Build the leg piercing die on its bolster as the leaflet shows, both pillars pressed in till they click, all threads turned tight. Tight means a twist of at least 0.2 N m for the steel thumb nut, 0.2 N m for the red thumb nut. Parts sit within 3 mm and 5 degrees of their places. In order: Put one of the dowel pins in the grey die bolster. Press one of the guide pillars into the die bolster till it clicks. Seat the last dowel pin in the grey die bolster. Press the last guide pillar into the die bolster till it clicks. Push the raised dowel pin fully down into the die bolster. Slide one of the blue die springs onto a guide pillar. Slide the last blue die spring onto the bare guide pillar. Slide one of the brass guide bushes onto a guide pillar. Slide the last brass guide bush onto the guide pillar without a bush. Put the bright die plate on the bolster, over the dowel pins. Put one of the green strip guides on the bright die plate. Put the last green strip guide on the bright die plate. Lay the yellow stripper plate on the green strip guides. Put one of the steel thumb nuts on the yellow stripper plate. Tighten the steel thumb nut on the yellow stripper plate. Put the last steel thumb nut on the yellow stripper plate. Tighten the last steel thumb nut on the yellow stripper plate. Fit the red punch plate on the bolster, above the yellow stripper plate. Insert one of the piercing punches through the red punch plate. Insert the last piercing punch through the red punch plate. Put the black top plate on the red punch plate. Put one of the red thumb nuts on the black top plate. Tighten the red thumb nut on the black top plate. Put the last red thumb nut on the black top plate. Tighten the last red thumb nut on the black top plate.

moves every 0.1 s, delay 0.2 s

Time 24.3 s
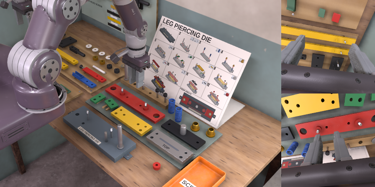C538 R496706529500600499431500572026e471591495 L370699626500600499430500571094e368591579

R512522543501500499500
R509522534
R506519523
R503512511
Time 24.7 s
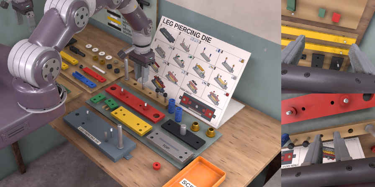C538 R501715549500600499431501572026e473608506 L370699626500600499430500571094e368591578

R502505503
R501500499
hold
R500500498501500500497
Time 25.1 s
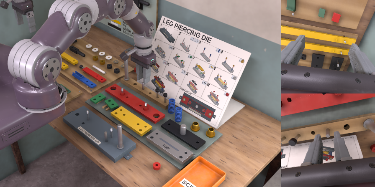C538 R502720554500600500431500572026e473618509 L370699626500600499430501571094e368591578

R500508499
R500518499500500500500
R500521498
R500518499
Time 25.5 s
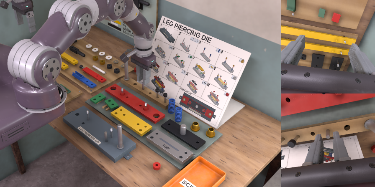C538 R502723554500600500431500572023e473619509 L370699626500600499430501571094e368591578

R500510499
hold
hold
R500499499
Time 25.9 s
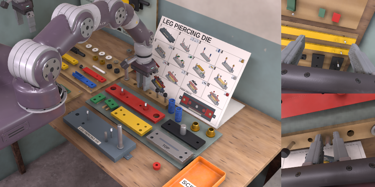C538 R502729553500600500431500572023e474626510 L370699626500600499430501571094e368591578

R500500499500500500477
hold
hold
hold
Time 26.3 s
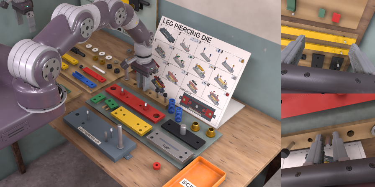C538 R502730553500600500431500572009e474626510 L370699626500600499430501571094e368591578

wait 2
R500487498
R500473498
R497461496
R493455492
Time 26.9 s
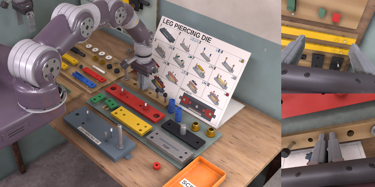C538 R502728554500600500431500572008e473624510 L370699626500600499430501571094e368591578

R485454485
R478457479
R472464474
R467471469
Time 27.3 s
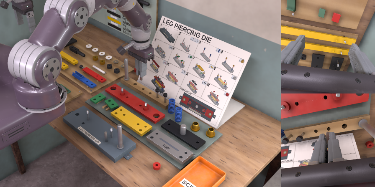C538 R499710550501600501431500572008e471605506 L370699626500600499430501571094e368591579

R464478466
R462485464
R461492463
R461497463
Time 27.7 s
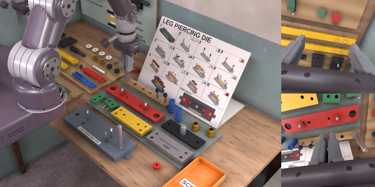C538 R485697538501600501431500572008e462587498 L370699626500600499430501571094e368591579

R461503463
R461508464
R462514465
R464521466
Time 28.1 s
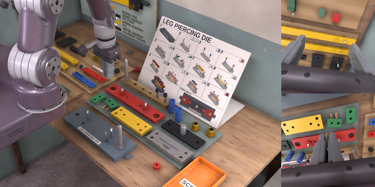C538 R468695523501600500431500572008e453578492 L370699626500600499430501571094e368591579

R468528469
R473534474
R480538480
R487538486e498534526
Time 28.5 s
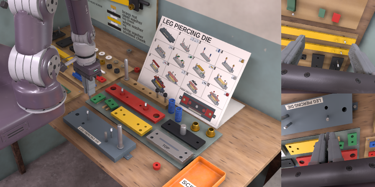C538 R452705510501600500431500572008e446580493 L370699626500600499430501571094e368591579

R494530492e499529522
R498519497e500520512
R499509498e501510505
hold
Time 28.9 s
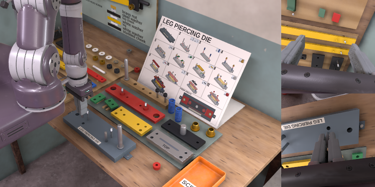C538 R446721504500600500431500572008e445594502 L370699626500600499430501571094e368591579

hold
hold
R500505500
R500511500
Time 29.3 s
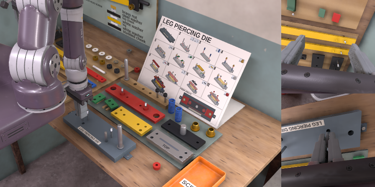C538 R445723504500600500431500572008e445596504 L370699626500600499430501571094e368591579

R500512499
R501509499
R500505498
hold
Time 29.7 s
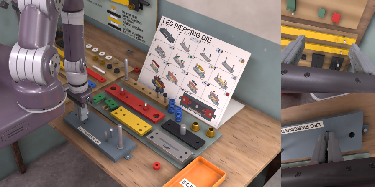C538 R445727504500600500431500572008e445600505 L370699626500600499430501571094e368591579

hold
hold
R500506499
R500509499
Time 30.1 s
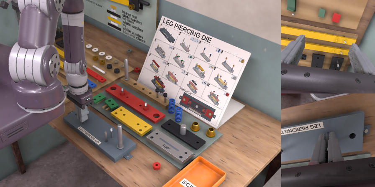C538 R445728504500600500431500572008e446601506 L370699626500600499430501571094e368591579

R500510498
R500513498
R500514498
R500514499
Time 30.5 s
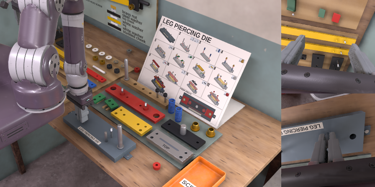C538 R445729504500600500431500572009e446602506 L370699626500600499430501571094e368591579

hold
hold
hold
R500503499
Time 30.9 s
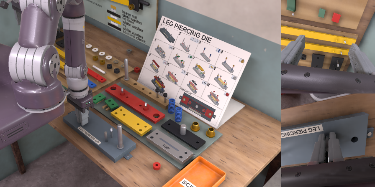C538 R445732504500600500431500572009e446605507 L370699626500600499430501571094e369591579

R500501499
hold
hold
R500501499500500500513
hold
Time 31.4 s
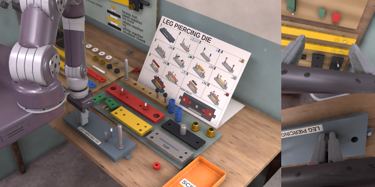C538 R445732504500600500431500572009e446605507 L370699626500600499430501571094e368591579

hold
hold
hold
hold
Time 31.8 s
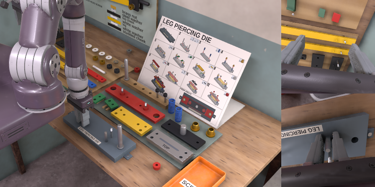C538 R445732504500600500431500572022e446606507 L370699626500600499430501571094e368591579

R500488498
R500477498
R500474498
R500477498
R500486499
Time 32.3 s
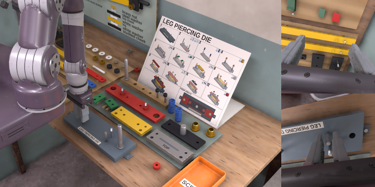C538 R445726504500600500431500572022e445600505 L370699626500600499430501571094e368591579

hold
hold
hold
R500500498501500500478
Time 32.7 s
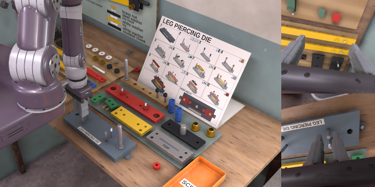C538 R445721504500600500431500572022e445594503 L370699626500600499430501571094e368591579

hold
hold
R500499499
hold
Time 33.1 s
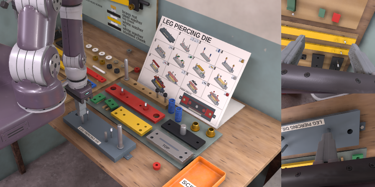C538 R445721504500600500431500572000e445594503 L370699626500600499430501571094e368591579

hold
R500500499
R500503499
R500505499
R500506499
R500506499
R500509499
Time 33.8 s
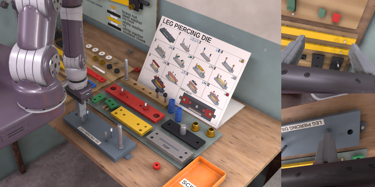C538 R445722504500600500431500572000e445595503 L370699626500600499430501571094e368591579

R500512498
R501514498
R501514498
R500512498
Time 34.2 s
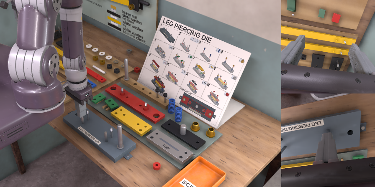C538 R445723504501600501431500572000e445596504 L370699626500600499430501571094e368591579

hold
hold
hold
R500505498
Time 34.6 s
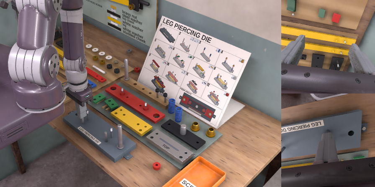C538 R445724504501600501431500572000e445598504 L370699626500600499430501571094e369591579

R500499498
R500493498
R500490498
R500492498
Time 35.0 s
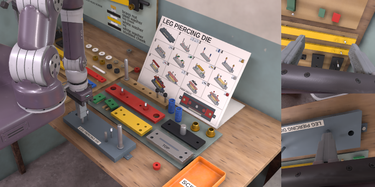C538 R446724504500600500431500572000e445597504 L370700626500600499430501571094e368591579

hold
hold
hold
hold
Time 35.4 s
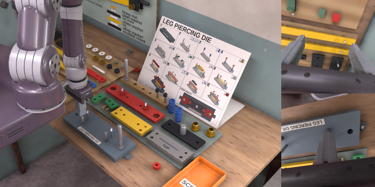C538 R446721504500600501431500572000e445594503 L370699626500600499430501571094e368591579

R499500499500500500522
hold
hold
hold
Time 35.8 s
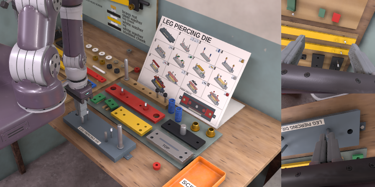C538 R445721504500600500431500572020e445595503 L370699626500600499430501571094e368591579

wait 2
R504489504500500500507
R508478512
R514475524
R520476535
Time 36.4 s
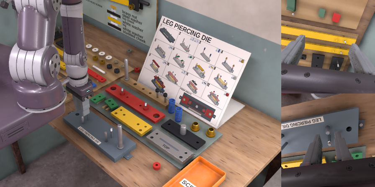C538 R447718506500600500431500572029e445593502 L370699626500600499430501571094e368591579

R524479541
R526482543
R526485544
R526487544
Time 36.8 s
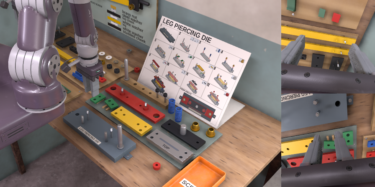C538 R456708521500600500431500572029e448585499 L370699626500600499430501571094e368591579

R527488545
R527490546
R527492546
R527494545
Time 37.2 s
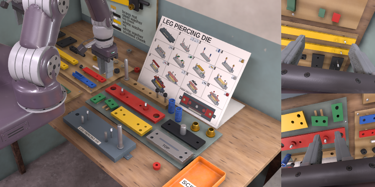C538 R468702542500600500431500572029e453588503 L370699626500600499430500571094e368591579

R526497544
R524500542
R518504532
R512507520
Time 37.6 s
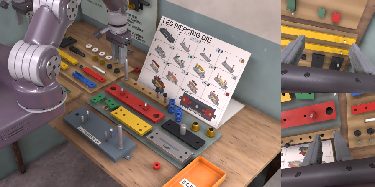C538 R480700562500600499431500572029e458598510 L370699626500600499430500571094e368591579

R506505509
hold
hold
hold
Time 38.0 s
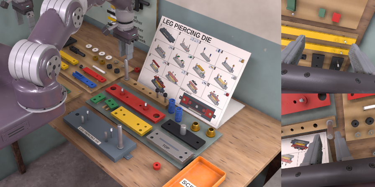C538 R485702570500600500431500572029e461610515 L370699626500600499430501571094e368591578

R500506502
R500513504
R500518503
R500520500
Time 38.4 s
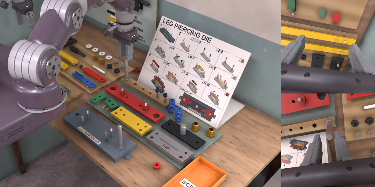C538 R485704571500600500431500572029e461611515 L370699626500600499430501571094e368591579

R500517498
R500512498
R499506498
hold
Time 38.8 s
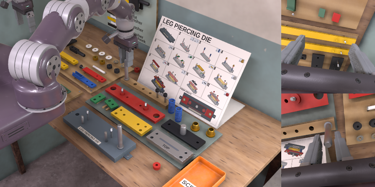C538 R485712571500600500431500572029e462618516 L370699626500600499430501571094e368591579

hold
hold
R500499498500500500471
hold
hold
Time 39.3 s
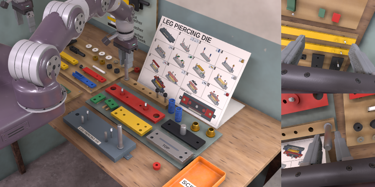C538 R484713571500600500431500572029e461620517 L370699626500600499430501571094e368591579

hold
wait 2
R500487499
R499475498
R495464492
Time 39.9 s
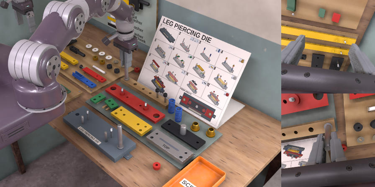C538 R484713571500600500431500572015e461620517 L370699626500600499430501571094e368591579

R488459484
R479464474
R472474465
R469483460
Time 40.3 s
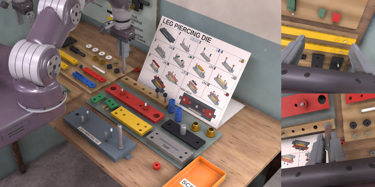C538 R481698567500600501431500572015e459605513 L370699626500600499430501571094e368591579

R467489458
R467495457
R466500457
R467503457
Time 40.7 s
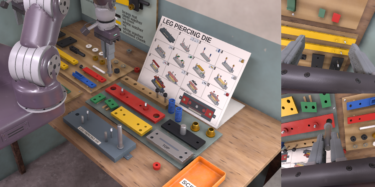C538 R467692550501600501431500572015e452587505 L370699626500600499430501571094e368591579

R467506458
R467510459
R468514459
R471518462
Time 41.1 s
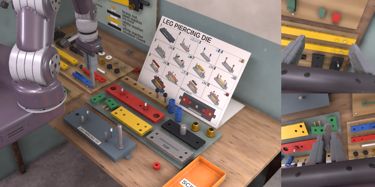C538 R452695533501600501431500572015e444578497 L370699626500600499430501571094e368591579

R475522467
R483522477
R491518488
R497510495
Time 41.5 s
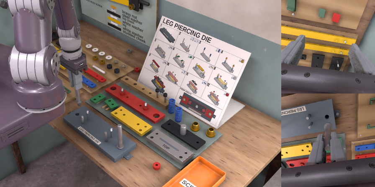C538 R440704518500600500431500572015e438579496 L370699626500600499430501571094e368591579

hold
R500499498
hold
R500500498
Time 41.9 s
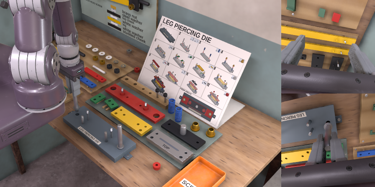C538 R439708517500600500431500572015e437583499 L370699626500600499430501571094e369591579

R500505499
R500510499
R500510499
R500508499
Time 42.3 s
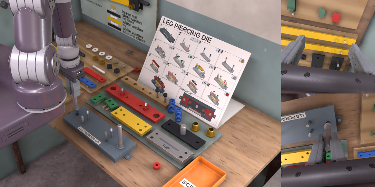C538 R438709517500600500431500572015e437584499 L370699626500600499430501571094e368591579

hold
R500500498
hold
hold
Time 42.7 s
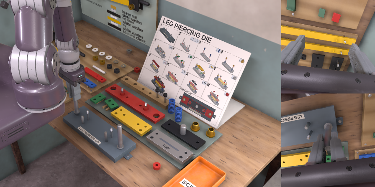C538 R438713517500600500431500572015e437587501 L370699626500600499430501571094e368591579

R500502499
R500506499
R500507499
R500507499
R500508498
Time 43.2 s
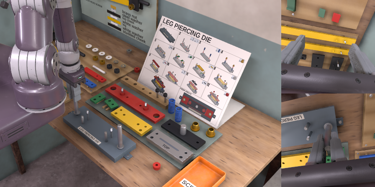C538 R438714517500600500431500572015e437589502 L370699626500600499430501571094e368591579

R500510498
R500510498
R500510498
hold
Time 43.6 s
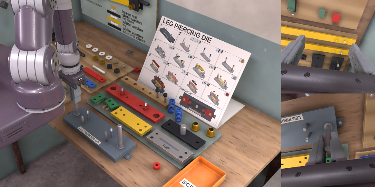C538 R438715517500600500431500572015e437590503 L370699626500600499430501571094e368591579

hold
R500502498
R500498498
R500497498
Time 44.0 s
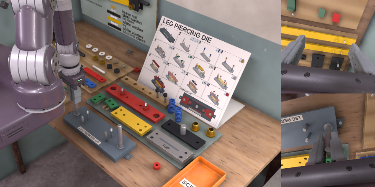C538 R438716517500600500431500572015e437591503 L370699626500600499430501571094e368591579

hold
hold
hold
R500497498500500500511
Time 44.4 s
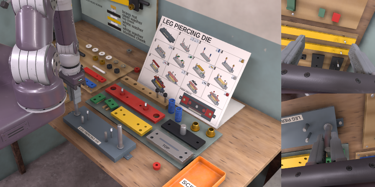C538 R438716517500600500431500572015e437591503 L370699626500600499430501571094e368591579

hold
hold
R500500499
hold
